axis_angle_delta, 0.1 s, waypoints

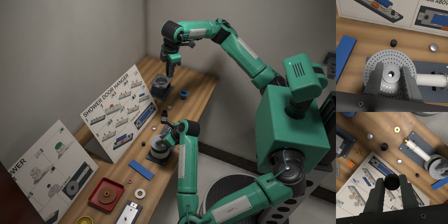R 592 -145 343, 1 0 -100, -56 83 0, 25. L 585 70 113, 59 -21 -78, -33 -95 1, 28. Camera 471 818 1100, 8 -68 -72, -98 -17 5

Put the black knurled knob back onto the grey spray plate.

right position: 0.0 0.0 0.0; rotation: -0.05 0.01 1.00 0.8; gripper: 0.0
left position: -0.1 0.0 -2.9; rotation: -0.04 0.42 0.91 0.4; gripper: 0.0
